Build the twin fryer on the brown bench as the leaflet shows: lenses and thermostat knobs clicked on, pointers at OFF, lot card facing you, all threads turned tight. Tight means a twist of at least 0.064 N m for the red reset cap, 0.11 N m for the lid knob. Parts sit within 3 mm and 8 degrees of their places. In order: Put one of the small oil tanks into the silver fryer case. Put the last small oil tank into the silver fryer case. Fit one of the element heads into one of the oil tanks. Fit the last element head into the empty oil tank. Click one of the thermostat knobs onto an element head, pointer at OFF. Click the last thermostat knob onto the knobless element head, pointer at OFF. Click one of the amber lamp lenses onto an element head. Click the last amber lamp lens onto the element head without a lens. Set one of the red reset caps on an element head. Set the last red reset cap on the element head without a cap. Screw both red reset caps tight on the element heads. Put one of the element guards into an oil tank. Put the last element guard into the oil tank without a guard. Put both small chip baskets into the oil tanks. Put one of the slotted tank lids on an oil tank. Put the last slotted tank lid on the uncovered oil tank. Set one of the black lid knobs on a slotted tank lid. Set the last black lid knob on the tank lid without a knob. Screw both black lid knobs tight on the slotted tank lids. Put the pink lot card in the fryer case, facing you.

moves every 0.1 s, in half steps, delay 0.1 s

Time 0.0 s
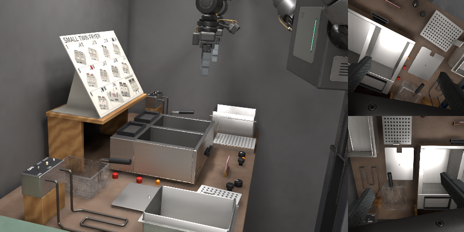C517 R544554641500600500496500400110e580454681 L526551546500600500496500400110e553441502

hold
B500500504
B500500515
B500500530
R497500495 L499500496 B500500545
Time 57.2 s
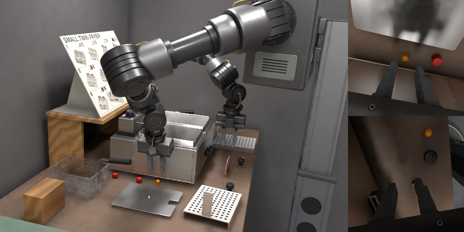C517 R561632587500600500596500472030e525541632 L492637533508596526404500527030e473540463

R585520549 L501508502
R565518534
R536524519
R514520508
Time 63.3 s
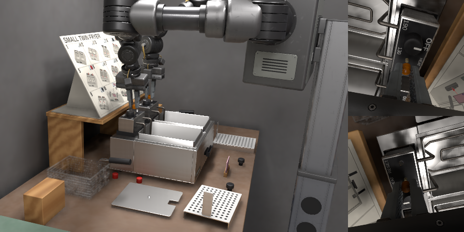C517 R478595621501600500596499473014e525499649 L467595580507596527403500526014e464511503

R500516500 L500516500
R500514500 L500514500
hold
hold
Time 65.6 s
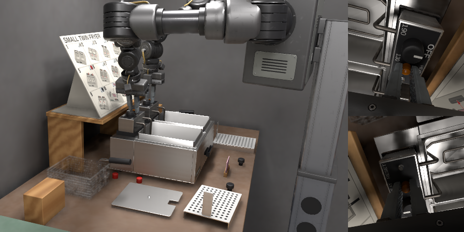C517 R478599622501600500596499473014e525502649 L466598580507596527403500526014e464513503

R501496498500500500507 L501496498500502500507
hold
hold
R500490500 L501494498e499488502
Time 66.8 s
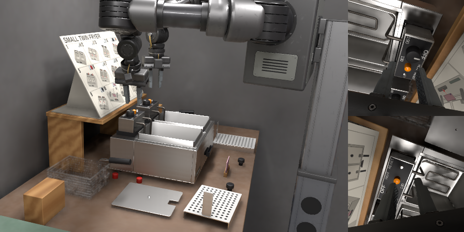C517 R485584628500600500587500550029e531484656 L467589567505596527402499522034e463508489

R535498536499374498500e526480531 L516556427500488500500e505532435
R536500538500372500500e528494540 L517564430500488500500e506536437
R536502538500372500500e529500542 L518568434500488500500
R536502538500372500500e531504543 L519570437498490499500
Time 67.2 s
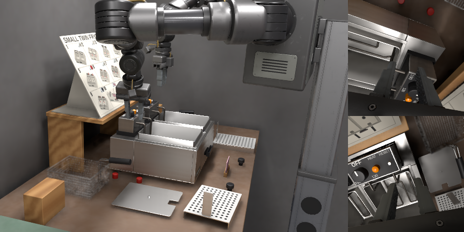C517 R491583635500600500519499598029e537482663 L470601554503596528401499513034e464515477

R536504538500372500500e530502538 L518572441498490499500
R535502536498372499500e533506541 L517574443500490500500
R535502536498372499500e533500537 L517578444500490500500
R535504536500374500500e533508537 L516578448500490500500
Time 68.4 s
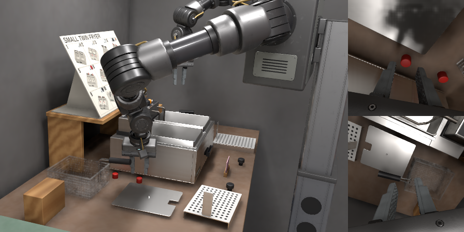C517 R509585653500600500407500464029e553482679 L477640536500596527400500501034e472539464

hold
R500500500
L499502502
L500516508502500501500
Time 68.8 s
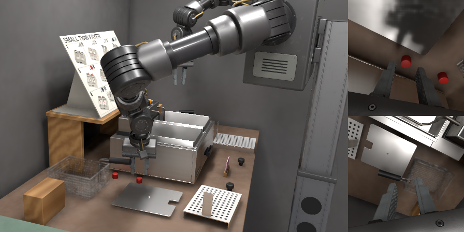C517 R509585653501600501407501462029e553482679 L477640536500596527400500501034e472540464

L500532515
L500540515
L498538512
L500526506
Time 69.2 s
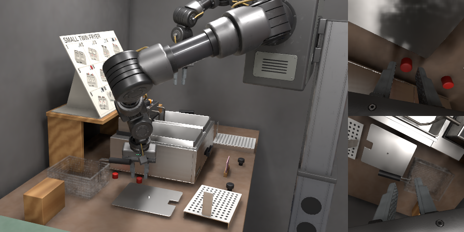C517 R509585653501600501407501462029e553482679 L477646538500596528400500501034e473543466

L501514504
hold
hold
hold
L500500500500500500483
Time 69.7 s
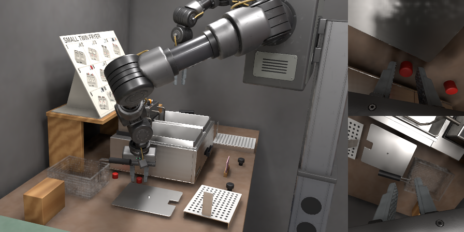C517 R509585653501600501407501462029e553482679 L477648539500596528400500501034e473546468

hold
hold
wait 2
L500500500500500500495
hold
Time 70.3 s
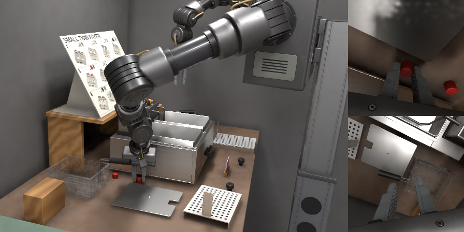C517 R509585653501600501407501462029e553482679 L477648539500596528400500501020e473546468

hold
L500480500
L500458500
L498426499e483450488
L500404500
L498386508
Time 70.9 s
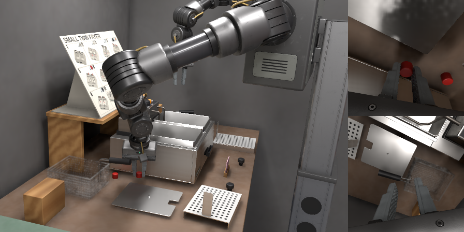C517 R509585653501600501407501462029e553482679 L476639539500596528400499501020e471538466

L497382516
L497384530
L499390546498498499500e474430538
L502402568499496498500e473434567
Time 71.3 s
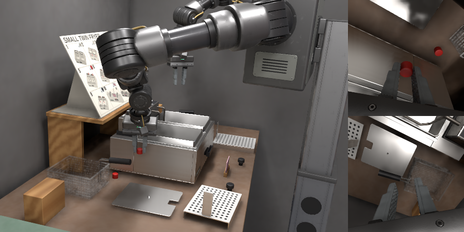C517 R509585653501600501407501462029e553482679 L476616542500596528400499501020e467525468

L506414585498492499500
L508430598500490500500
L509438607500490500500
L508450611500490500500
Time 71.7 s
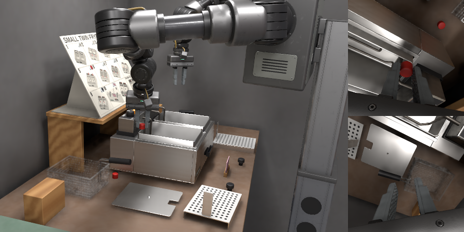C517 R509585653501600501407501462029e553482679 L477601559498596528400500495020e463516485

L507454615500490500500
L505462614502488501500e509470614
L505462614502490501500
L505466614502490501500
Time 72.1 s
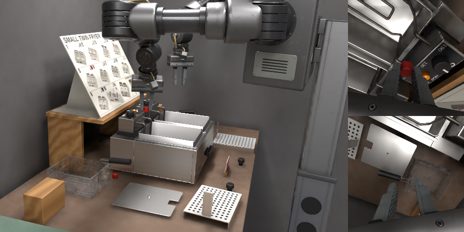C517 R509585653501600501407501462029e553482679 L478593578497596528401500489020e464512502

L506466617500490500500
L504468616500490500500
L504468618500492500500
L504472618502492501500
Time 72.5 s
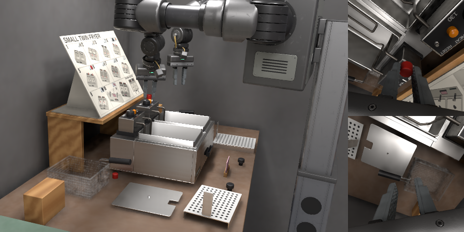C517 R509585653501600501407501462029e553482679 L479586603495596527402500482020e471506529

L505478614501490502500
L504494606501490502500
L504514589
L502536555501496502500e542520555
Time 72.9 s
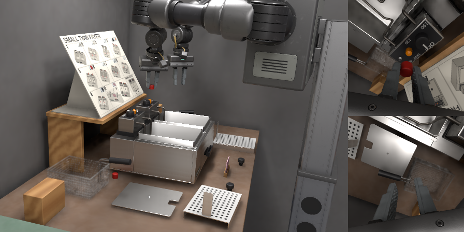C517 R509585653501600501407501462029e553482679 L480583623494596527403500476020e480505544

L499546525e521526527
L497536503e506516508
Le499510502
L499502498
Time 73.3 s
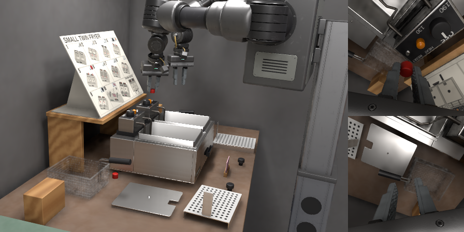C517 R509585653501600501407501462029e553481679 L480590630492596527403499475020e487509552

hold
hold
hold
L501512498
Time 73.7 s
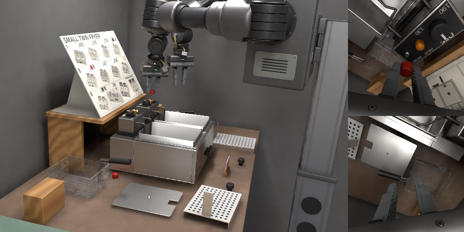C517 R509585653501600501407501462029e553482679 L480590630492596527403499475020e486509552

L501524498499500498500
L502530499
L502528501
L500522500
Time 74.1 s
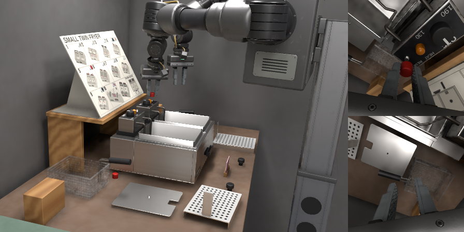C517 R509585653501600501407501462029e553482679 L480594630493596527403500475020e487512553

L501518498
L501510498
hold
hold
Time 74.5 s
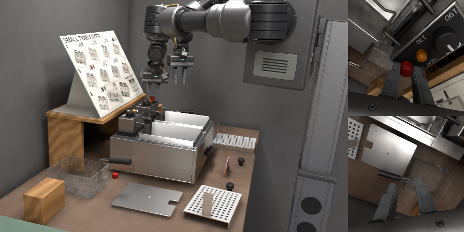C517 R509585653501600501407501462029e553482679 L480597630493596527403500475020e487514553

hold
L500500500500500500510
L500500500500500500503
L499488498
L502470492
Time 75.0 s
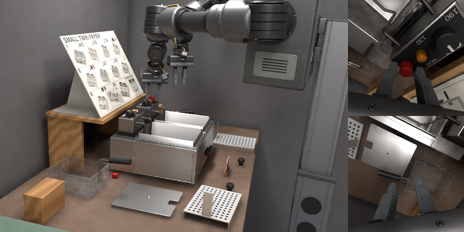C517 R509585653501600501407501462029e553482679 L480597630493596527403500475030e488514553

L501450477499508502500
L499438456498520506500
Re500502500 L489444432499542510511e448446432
L480464406495566515500
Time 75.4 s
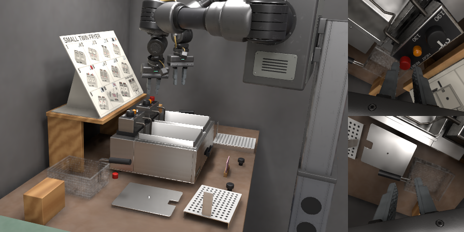C517 R509585653501600501407501462029e553482679 L480588625493596527402497483023e481506545

L472488387494586521500
L468502379493596523500
L468510378493598523500
L469512380496598522500
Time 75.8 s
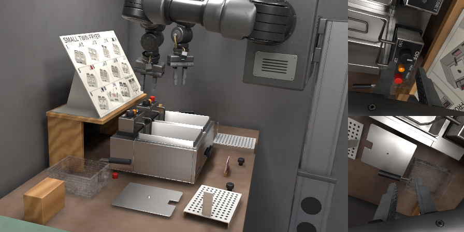C517 R509585653501600501407501462029e553482679 L475585604494596527409484538034e470500525

L469512380496598522500e468476392
L469516382496596520500e476476394
L468518384497596522500
L468524384497598522500
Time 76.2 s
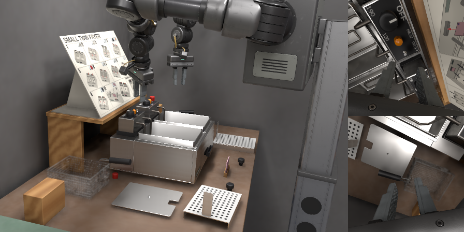C517 R509585653501600501407501462029e553482679 L469588581498596527454475585034e464496503

L470530386499602523500
L471542389499606523500e496502409
L476554399501610523500e499510420
L481568413503612526500e500536431
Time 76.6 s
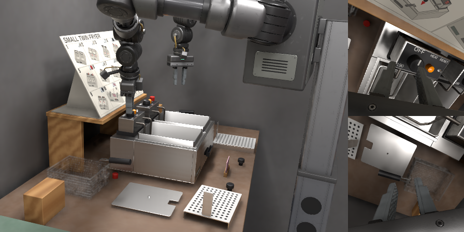C517 R509585653501600501407501462029e553482679 L463594561501596527513473595034e463496489

L483582424503614526500e500554446
L486594435505612526500e501568456
Re500498500 L485598447506614527500e505578464
L488600457506614529500e505582476
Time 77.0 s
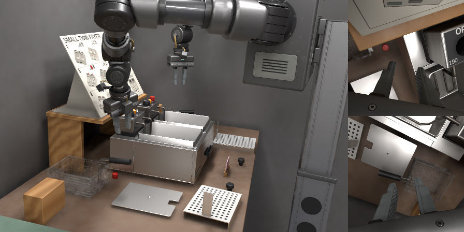C517 R509585653501600501407501462029e553482679 L460608546505596527578479559034e463504478

L483600472506608527500e507578496
L476604489507598525500e506574523
L475596505507572519500e507574531
L482580511503542511500e508566530
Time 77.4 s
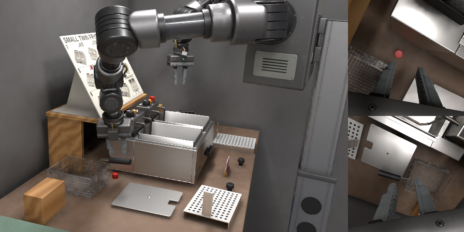C517 R509585653500600501407501462029e553482679 L456631540508596526599496485034e465524479

L492548514503516505500
L498522508
hold
L501500498499500502500
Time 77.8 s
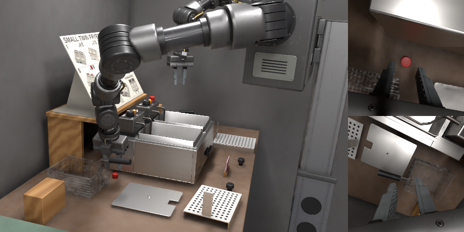C517 R509585653501600501407501462029e553482679 L454640542508596527596499473034e466529481

hold
L500500500
hold
hold
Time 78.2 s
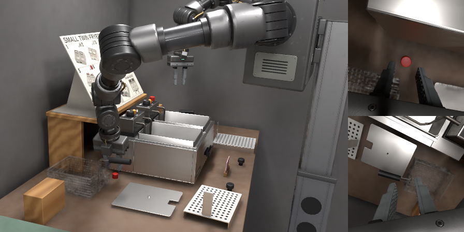C517 R509585653501600501407501462029e553482679 L454640542507596526596500473034e466529481

L503518505
L503536511
L504542514
L502532513
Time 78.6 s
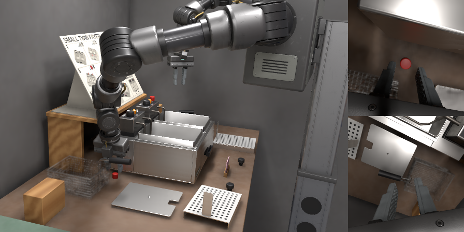C517 R509585653501600501407501462029e553482679 L455644543508596526596500473034e466533485

L502522507
L501514502
hold
hold
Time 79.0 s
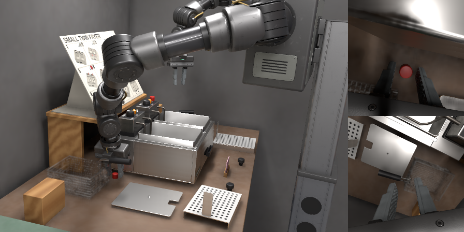C517 R509585653501600501407501462029e553482679 L455648545508596526596500473034e467536486

hold
L500500500500500500483
hold
hold
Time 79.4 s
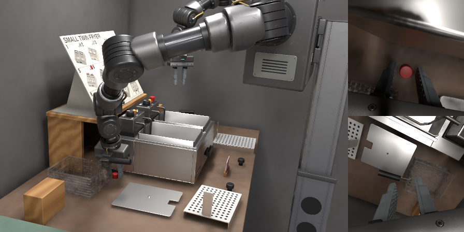C517 R509585653501600501407501462029e553482679 L455648545507596526596500473026e467536486

hold
L500500500500500500494
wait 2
L500482500
L500460500
L501434496500496500500
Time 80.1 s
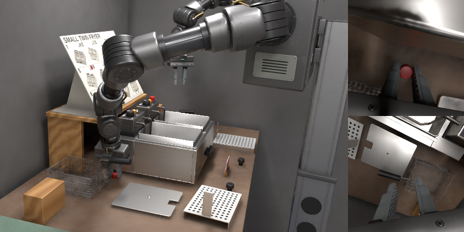C517 R509585653501600501407501462029e553482679 L455646545507596527596500473020e466533485

L506420494501488498500
L512416483501466498500
L520422477500442500500
L521422485500424500500
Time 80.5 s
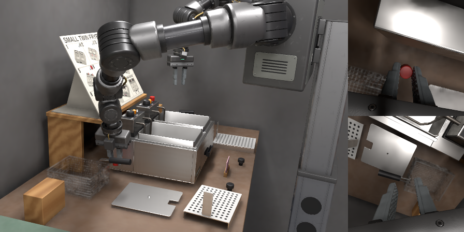C517 R509585653501600501407501462029e553482679 L456634543505596527598500482020e465526479

L519414499501418502500e500460466
L516410524500416500500
L513406541498416499500
L512404556498416499500
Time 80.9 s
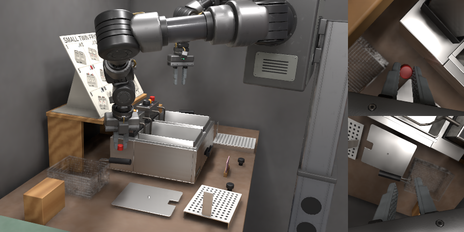C517 R509585653500600501407501462029e553482679 L460615543489596526591500541020e464516474

L512404564498418499500
L514406571498418499500e490436622
L516410578498418499500e503420643
L519422589498418499500e520402663
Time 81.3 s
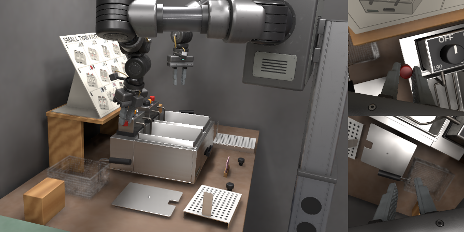C517 R509585653501600501407501462029e553482679 L461599554479596518562499579020e463508488

L520432598498418499500e537406668
L519446602498420499500e553420662
L519456602500424500500e563442651
L519484589500434500500e563468630
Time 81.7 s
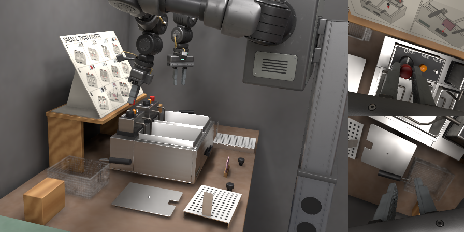C517 R509585653501600501407501462029e553482679 L465585572473596503512500599020e468491518

L518510572500448500500e556494605
L509536545500470500500e537514570
L502544521502486501500e518520537
L499534504
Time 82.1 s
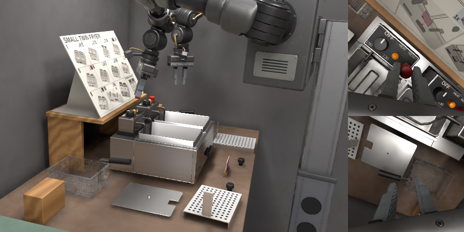C517 R509585653501600501407501462029e553482679 L468587587474596493476501597020e480489541

hold
hold
hold
hold
